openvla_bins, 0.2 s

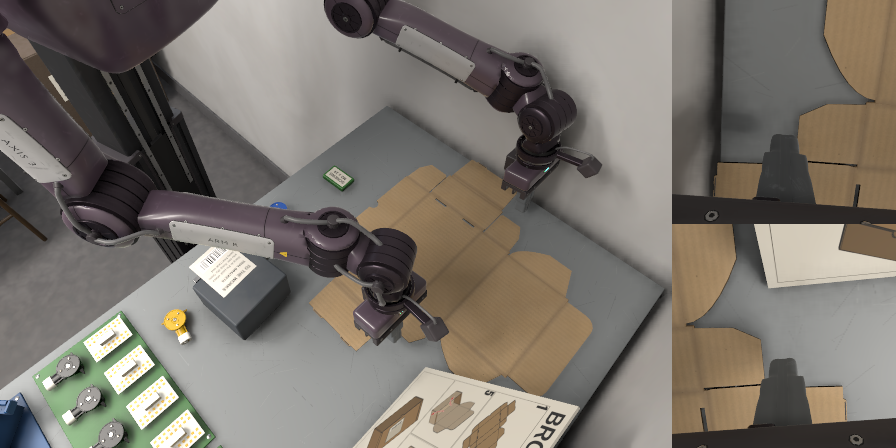R 94 179 719, 14 64 76, -72 59 -36, 0. L 362 -38 852, 14 63 76, -72 59 -36, 0. Base. Camera 749, -2 -54 -84

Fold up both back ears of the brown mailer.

129 132 136 128 129 130 1 129 133 136 128 128 128 3 128 128 128
